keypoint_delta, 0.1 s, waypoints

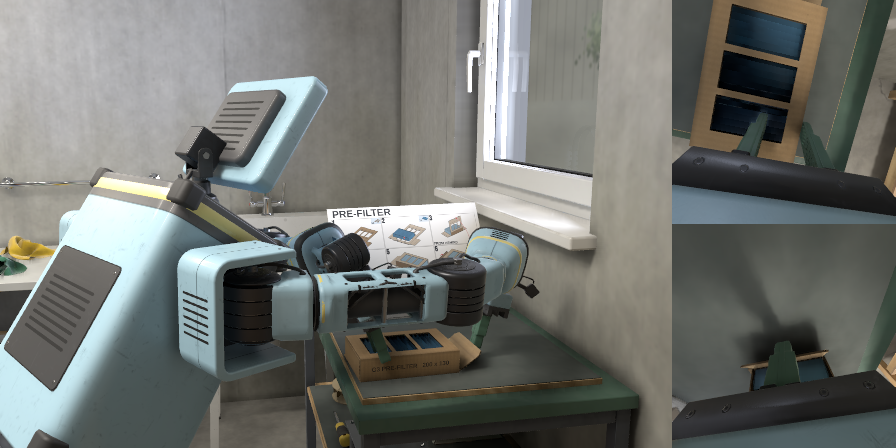R 289 482 1276, -24 97 -4, 20 1 -98, 0. L 82 467 1192, 32 94 8, 20 2 -98, 46. Base. Camera 1294, 0 17 98, 100 1 0

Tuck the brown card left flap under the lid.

R496492500483496497483496497 L501515505496500499497503490 B500500500
